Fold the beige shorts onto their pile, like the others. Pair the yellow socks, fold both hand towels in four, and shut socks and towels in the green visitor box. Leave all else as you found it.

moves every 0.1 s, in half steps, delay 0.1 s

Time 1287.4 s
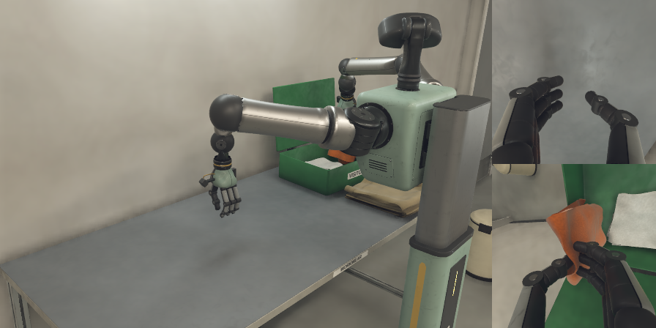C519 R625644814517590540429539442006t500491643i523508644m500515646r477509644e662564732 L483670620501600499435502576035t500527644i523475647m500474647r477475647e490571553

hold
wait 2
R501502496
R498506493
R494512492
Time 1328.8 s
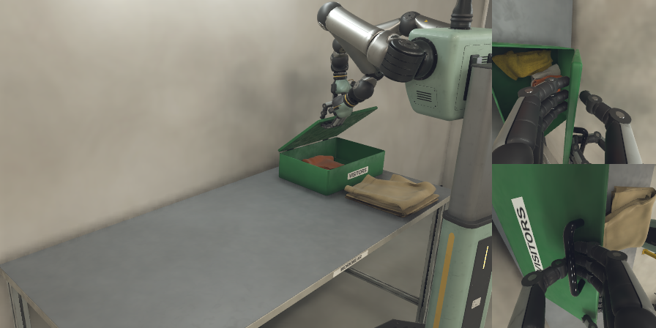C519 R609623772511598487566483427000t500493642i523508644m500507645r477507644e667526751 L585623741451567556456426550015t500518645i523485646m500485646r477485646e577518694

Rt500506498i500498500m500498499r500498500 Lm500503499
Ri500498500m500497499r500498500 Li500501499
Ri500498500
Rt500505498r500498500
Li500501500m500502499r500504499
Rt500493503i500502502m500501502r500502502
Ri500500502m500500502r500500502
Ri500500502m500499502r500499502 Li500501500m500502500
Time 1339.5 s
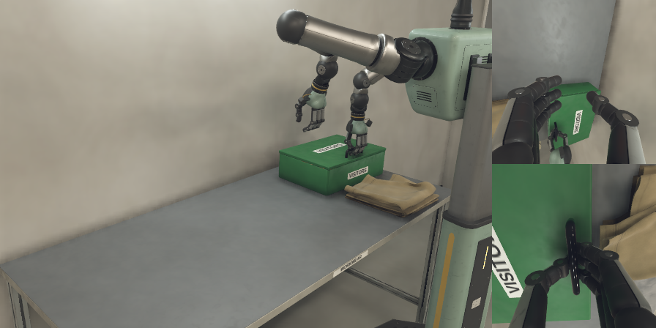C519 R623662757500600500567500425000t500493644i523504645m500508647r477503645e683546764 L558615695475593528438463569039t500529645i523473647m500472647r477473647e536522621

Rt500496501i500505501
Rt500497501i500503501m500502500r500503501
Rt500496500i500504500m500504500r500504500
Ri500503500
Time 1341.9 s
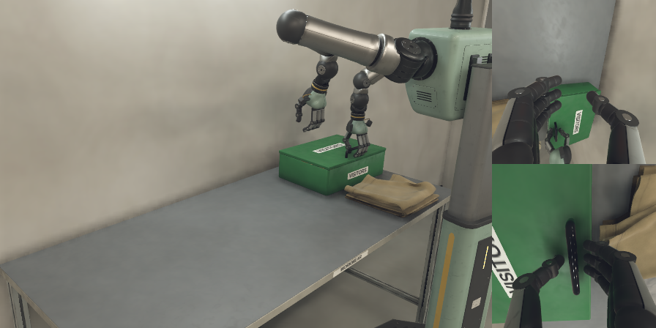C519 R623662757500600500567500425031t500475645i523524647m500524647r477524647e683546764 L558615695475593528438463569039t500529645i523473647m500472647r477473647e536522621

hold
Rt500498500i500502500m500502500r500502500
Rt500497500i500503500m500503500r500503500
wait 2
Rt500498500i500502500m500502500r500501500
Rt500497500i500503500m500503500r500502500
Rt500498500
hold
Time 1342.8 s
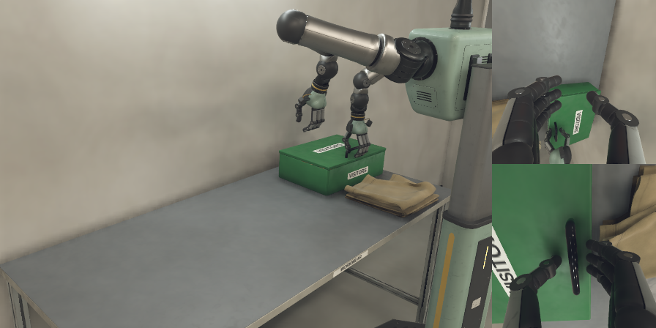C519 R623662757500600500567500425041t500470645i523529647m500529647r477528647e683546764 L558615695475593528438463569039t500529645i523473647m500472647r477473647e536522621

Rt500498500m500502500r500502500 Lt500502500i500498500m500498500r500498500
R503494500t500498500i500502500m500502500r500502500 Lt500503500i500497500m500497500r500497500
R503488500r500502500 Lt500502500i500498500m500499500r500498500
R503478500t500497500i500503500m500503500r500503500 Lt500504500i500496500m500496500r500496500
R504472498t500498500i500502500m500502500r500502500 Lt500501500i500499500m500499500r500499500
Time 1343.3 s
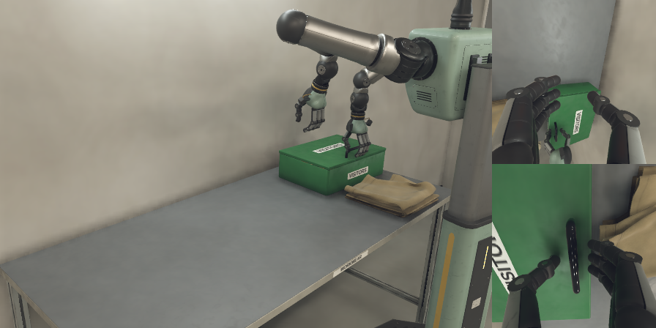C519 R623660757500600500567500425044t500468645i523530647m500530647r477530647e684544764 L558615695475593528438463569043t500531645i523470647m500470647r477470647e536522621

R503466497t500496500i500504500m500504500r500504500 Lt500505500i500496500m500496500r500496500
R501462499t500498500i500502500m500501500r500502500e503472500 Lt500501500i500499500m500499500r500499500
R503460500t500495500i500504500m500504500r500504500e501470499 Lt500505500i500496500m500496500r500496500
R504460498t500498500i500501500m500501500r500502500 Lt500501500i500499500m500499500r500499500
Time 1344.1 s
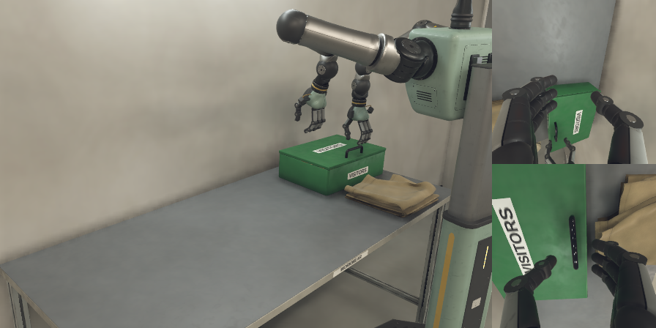C519 R623645757500600500566500425057t500462645i523536647m500536647r477537647e687533764 L558615695475593528438463569054t500537645i523465647m500465647r477465647e536522621

R513466501503500503500t500495500i500504500m500505500r500504500 Lt500505500i500495500m500495500r500496500
R517464505503500503500t500498500i500502500m500502500r500502500 Lt500502500i500499500m500499500r500499500
R523462508503500503500t500495500i500505500m500505500r500505500 Lt500505500i500496500m500496500r500496500
R527462509503500503500t500498500i500502500m500501500r500502500 Lt500502500i500499500m500499500r500498500
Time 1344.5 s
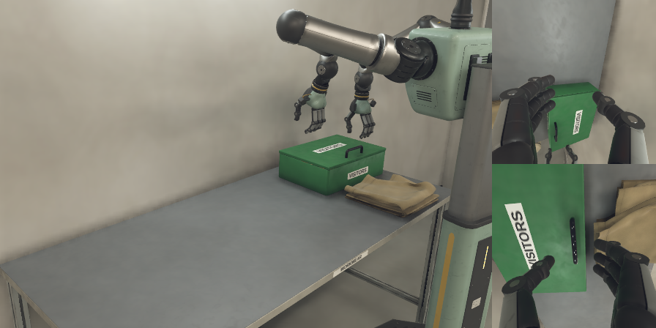C519 R625638758498600502567503425064t500459645i523539647m500540647r477539647e692528766 L558615695475593528438463569060t500540645i523462647m500462647r477462647e536522621

R529460510503500503500t500495500i500505500m500504500r500505500 Lt500505500i500495500m500495500r500495500
R530460512503500503500t500498500i500502500m500501500r500502500 Lt500502500i500498500m500498500r500498500
R534460513503500503500t500495500i500505500m500505500r500505500 Lt500505500i500495500m500495500r500495500
R537462513503500503500t500498500i500502500m500502500r500502500 Lt500502500i500498500m500498500r500498500
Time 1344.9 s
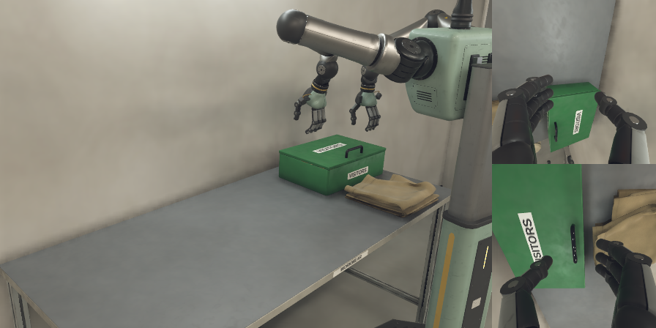C519 R631630761496600505566506426070t500455645i523543647m500543647r477543647e701523767 L558615695475593528438463569067t500543645i523458647m500458647r477458647e536522621

R539462514503500503500t500495500i500505500m500505500r500505500e544472500 Lt500505500i500495500m500495500r500495500
R539460514504500504500t500498500i500502500m500502500r500502500 Lt500502500i500498500m500498500r500498500
R539462514t500495500i500505500m500505500r500505500 Lt500505500i500495500m500495500r500495500
R540462516503500503500t500498500i500502500m500502500r500502500 Lt500502500i500498500m500498500r500498500
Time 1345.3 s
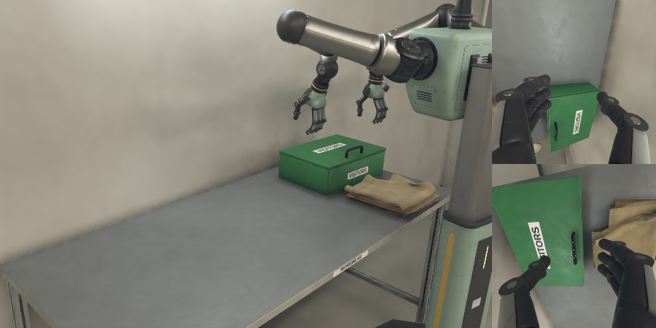C519 R639622764493599508566510426077t500452645i523547647m500547647r477547647e712517767 L558615695475593528438463569074t500547645i523455647m500455647r477455647e536522621

R539464514504500504500t500495500i500505500m500505500r500505500 Lt500505500i500495500m500495500r500495500
R539466514504500504500t500498500i500501500m500502500r500501500 Lt500503500i500498500m500498500r500498500
R539468514503500503500t500495500i500504500m500505500r500504500 Lt500506500i500495500m500495500r500495500
R536468514503500503500t500498500i500501500m500501500r500501500 Lt500502499i500498499m500498499r500498499
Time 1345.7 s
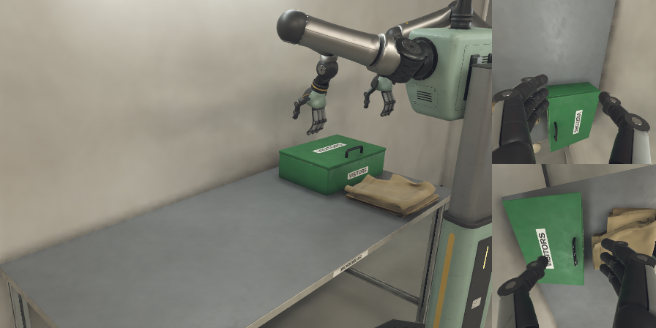C519 R647614768491599510566514426084t500449645i523550647m500550647r477550647e723514766 L558615696475593528438463569082t500550645i523451647m500451647r477451647e536522621

R533472512503500503500t500495500i500504500m500504500r500505500 Lt500505499i500495499m500495499r500495499
R531474510504500501500t500498500i500501500m500501500r500501500 Lt500502500i500498500m500498500r500499500
R529478510504500501500t500495500i500505500m500504500r500504500 Lt500505500i500495500m500495500r500496500
R524482509503500503500t500498500i500502500m500501500r500501500 Lt500501500i500499500m500499500r500499500
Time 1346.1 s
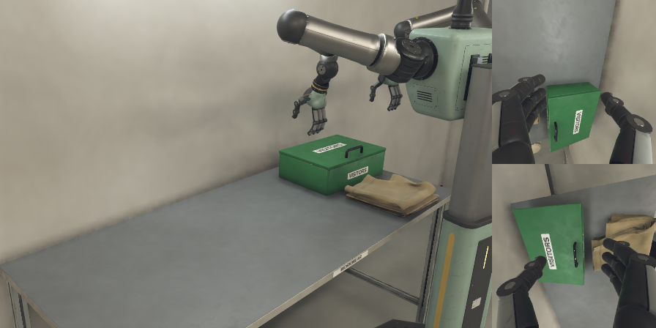C519 R653608771489599513566517427090t500445645i523553647m500553647r477553647e732512765 L558615696475593528438463569089t500554645i523447647m500447647r477447647e536522621

R521484506503500503500t500495500i500505500m500505500r500505500e527492492 Lt500503500i500497500m500497500r500497500
R517486505503500503500t500498500i500501500m500502500r500502500 Lt500501500i500499500m500499500r500499500
R511490502t500495500i500504500m500505500r500505500 Lt500505500i500496500m500496500r500495500
R507494501501500501500t500493500i500507500m500507500r500507500 Lt500508500i500493500m500493500r500493500
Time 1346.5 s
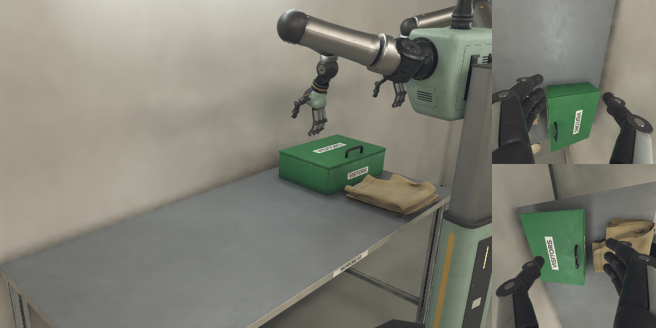C519 R657605773487598515565520427097t500442645i523557647m500557647r477557647e737511763 L558615696475593528438463569094t500556645i523445647m500445647r477445647e536522621

Rt500490500i500510500m500510500r500510500 Lt500510500i500490500m500490500r500490500
Rt500489499i500511499m500511499r500511499 Lt500510501i500489500m500489500r500489500
Rt500488499i500508500m500511499r500511499 Lt500511500i500489499m500492500
Rt500492500i500508500 Lt500510500i500491500m500491500r500491500
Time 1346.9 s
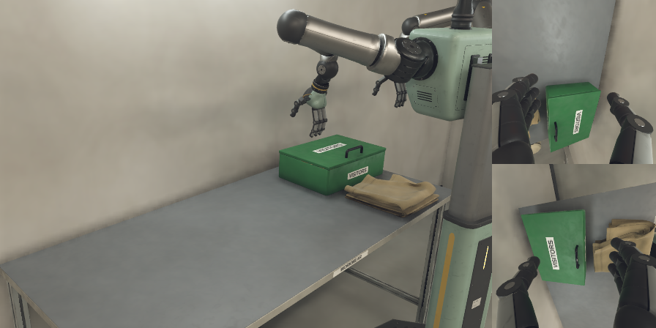C519 R657605773486598515565521427118t500432645i523567647m500568647r477568647e738511763 L558615696475593528438463569116t500567645i523433647m500433647r477433647e536522621

hold
Rt500498500i500503500 Lt500505500
Rt500499500 Lt500502500m500499500r500499500
hold
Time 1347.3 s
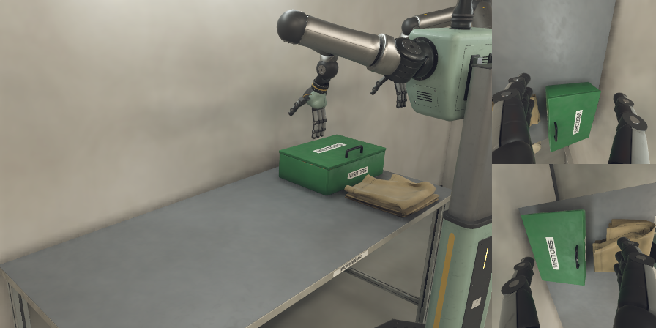C519 R657605773486598515565521427126t500425645i523574647m500574646r477574646e738511763 L558615696475593528438463569126t500575645i523426647m500426647r477426647e536522621

hold
hold
hold
hold
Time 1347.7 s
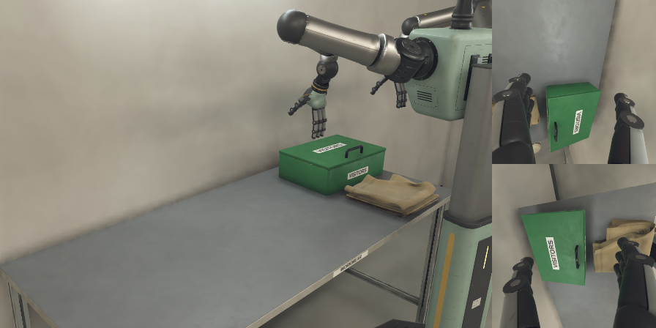C519 R657605773486598515565521427126t500424645i523574647m500574646r477574646e738511763 L558615696475593528438463569126t500576645i523426647m500426647r477426647e536522621

hold
hold
hold
hold
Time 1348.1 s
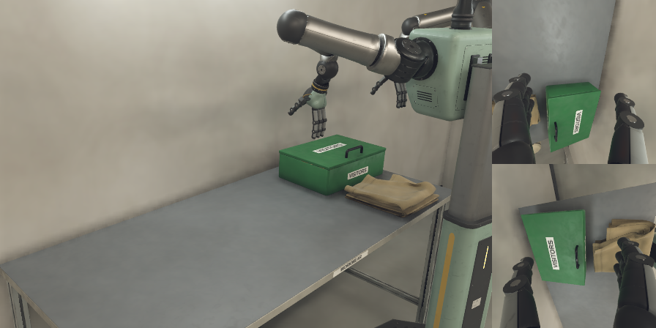C519 R657605773486598515565521427126t500424645i523574647m500574646r477574646e738511763 L558615696475593528438463569126t500576645i523426647m500426647r477426647e536522621

done
